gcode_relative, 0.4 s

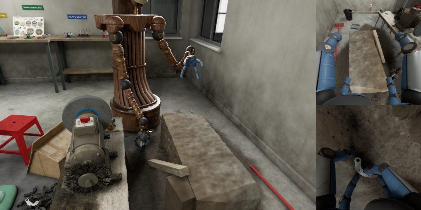R 484 -218 20, 0 0 -100, 65 -76 0, 118, tips 0 -69 178, -5 0 166, 0 68 178, -57 0 179. L 643 197 758, 66 -56 -50, -13 -74 66, 195, tips 0 110 179, 110 0 179, 0 -110 179, -110 0 179. Base. Camera 1812 -1103 1257, -70 56 -44, 61 79 3

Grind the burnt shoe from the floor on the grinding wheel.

T1 G91 G1 X-0.4 Y-0.4 Z4.4 A0.0 B0.0 C0.0 S115.0
